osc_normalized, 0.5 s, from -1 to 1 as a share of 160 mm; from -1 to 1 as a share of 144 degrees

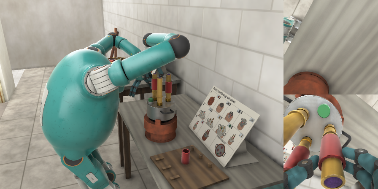R 382 46 338, 19 15 -97, -56 83 2, 31, tips 0 -24 145, 12 24 147, -12 23 147. L 363 245 191, 0 2 -100, 87 50 1, 126, tips 0 95 132, 12 -93 134, -12 -93 134. Base. Camera -85 -1190 769, 28 89 -37, 95 -30 -2

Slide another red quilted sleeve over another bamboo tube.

[0.001, 0.002, -0.075, 0.000, 0.000, 0.000, 0.75, 0.000, 0.000, 0.000, 0.000, 0.000, 0.000, 0.000, 0.000, 0.000, 0.000, 0.000, 0.000, 0.000, 0.000, 0.000, -1.00, 0.000, 0.000, 0.000, 0.000, 0.000, 0.000, 0.000, 0.000, 0.000, 0.000, 0.000, 0.000]
